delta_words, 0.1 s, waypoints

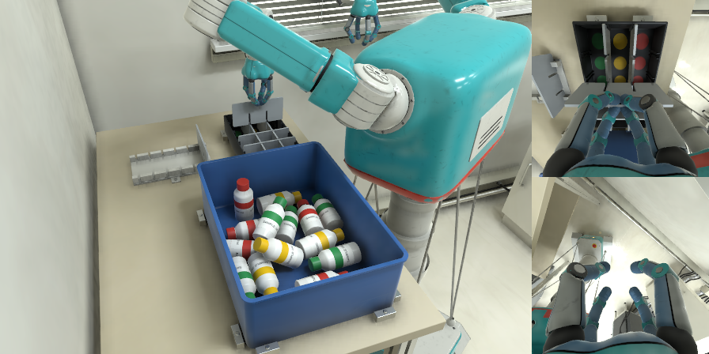R 299 474 1352, 3 100 0, 99 -3 16, 42, tips 0 -28 123, 27 0 123, 0 28 123, -28 0 123. L -26 549 1079, 0 100 -1, 45 1 89, 3, tips 0 8 123, 9 0 122, 0 -8 123, -8 0 122. Base. Camera 693, -1 60 80, 100 1 0

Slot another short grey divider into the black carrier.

R right 0 tipaway 0 open 1t500500500i500500500m500500500r500500500 L down 9 tipaway 0 close 3t500483489i478500484m498525482r523500483 B501500500
